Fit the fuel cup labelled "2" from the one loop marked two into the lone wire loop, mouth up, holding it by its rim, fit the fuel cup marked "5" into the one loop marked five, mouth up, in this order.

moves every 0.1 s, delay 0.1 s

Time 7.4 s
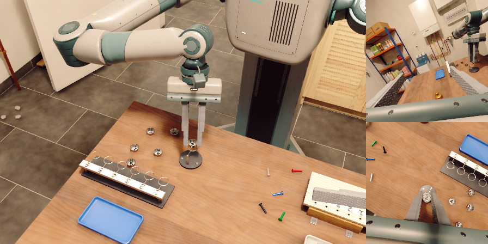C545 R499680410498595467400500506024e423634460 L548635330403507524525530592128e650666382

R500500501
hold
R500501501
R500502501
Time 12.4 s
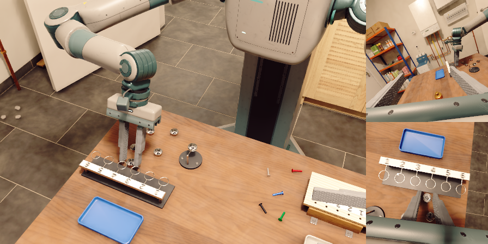C545 R458691403487594468407500538032e409638486 L548635330403507524525530592128e650665382

hold
hold
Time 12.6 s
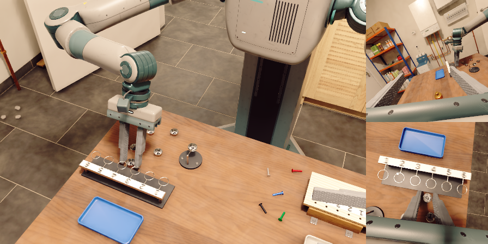C545 R458692403487594468407500538032e409639486 L548635330403507524525530592128e650665382

R499499501
R498499501
hold
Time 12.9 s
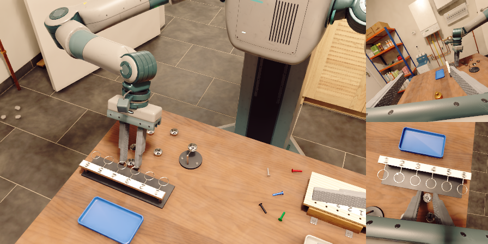C545 R458692403487594468407500538032e409639486 L548635330403507524525530592128e650665382

hold
hold
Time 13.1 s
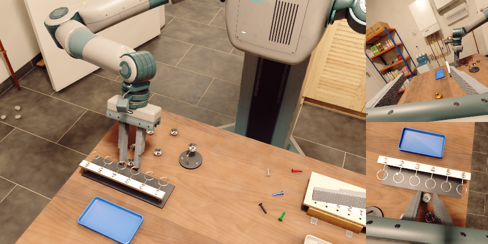C545 R458692403487594468407500538032e409638486 L548635330403507524525530592128e650665382

R500499501500500500488
hold
hold
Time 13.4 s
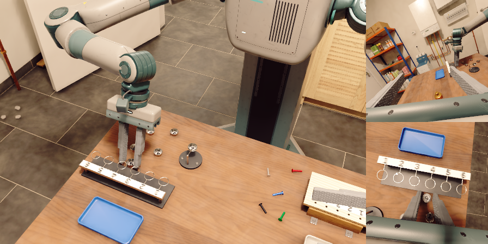C545 R458692403487594468407500538027e409638487 L548635330403507524525530592128e650665382

hold
R500495502
R500487502500500500495
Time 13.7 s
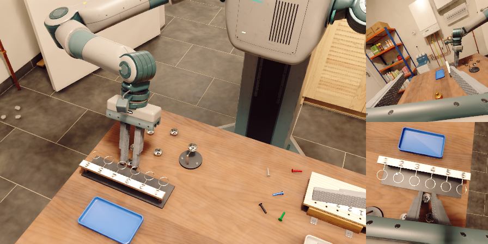C545 R458692403487594468407500538024e409638486 L548635330403507524525530592128e650665382

R500475501
R500462501500501500500
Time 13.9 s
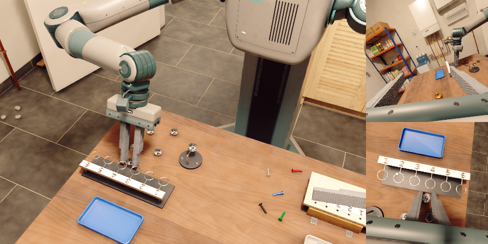C545 R458691403487594468407500538024e409638486 L548635330403507524525530592128e650665382

R493455499500503500500
R481452495500504500500
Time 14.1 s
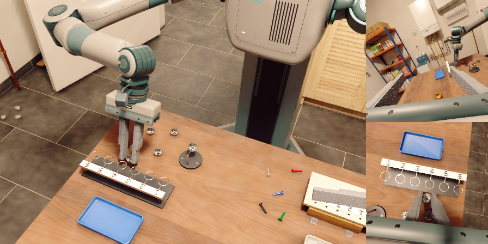C545 R457686403487594468407500538024e409636486 L548635330403507524525530592128e650665382

R470464492500505500500
R461482489500505500500
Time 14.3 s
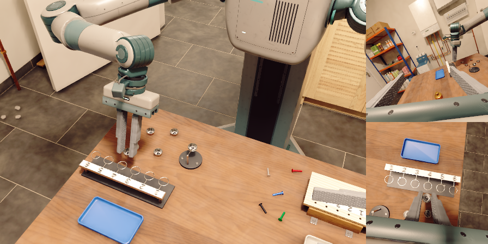C545 R456679403486594468408500540024e408632485 L548635330403507524525530592128e650665382

R465501490500504500500
R475515493
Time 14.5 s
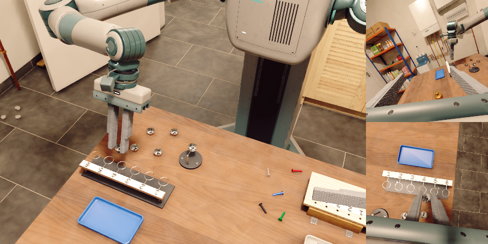C545 R451674401486594469409500542024e407629486 L548635330403507524525530592128e650665382

R487518497
hold
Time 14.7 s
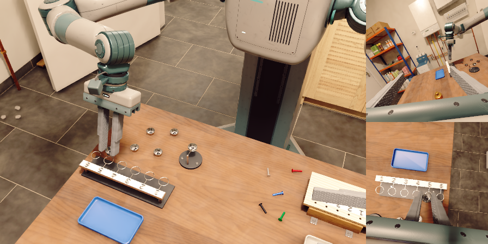C545 R446676400485594470410500544024e407630487 L548635330403507524525530592128e650665382

hold
hold
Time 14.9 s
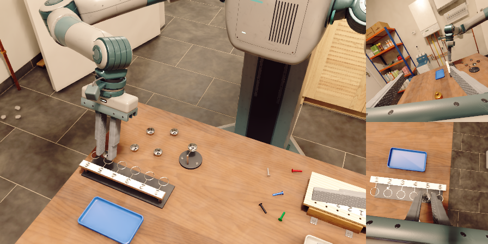C545 R444679399485594469410500544024e407631488 L548635330403507524525530592128e650665382

hold
hold
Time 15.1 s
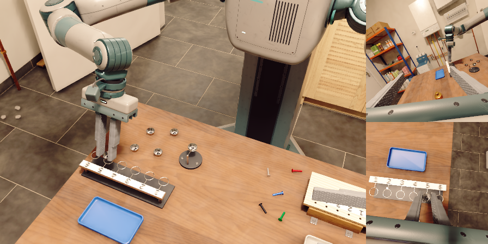C545 R444679399485594469410500544024e407632488 L548635330403507524525530592128e650665382

R500501501
R500503501
R500506501
